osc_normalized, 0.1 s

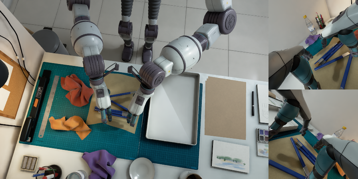R 733 -80 38, 14 3 -99, 95 26 14, 119, tips 21 -14 151, 30 124 155, 5 130 154. L 727 67 59, 0 0 -100, -97 25 1, 119, tips 21 14 152, 30 -128 154, 6 -131 155. Base. Camera 924 78 1038, -29 -3 -96, -14 99 1

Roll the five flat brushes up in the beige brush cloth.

[0.018, -0.023, -0.007, -0.012, 0.030, -0.010, -1.00, 0.000, 0.000, 0.000, 0.000, 0.000, 0.000, 0.000, 0.000, 0.000, 0.030, -0.060, -0.031, 0.000, 0.000, 0.000, -1.00, 0.000, 0.000, 0.000, 0.000, 0.000, 0.000, 0.000, 0.000, 0.000, 0.000, 0.000, 0.000]
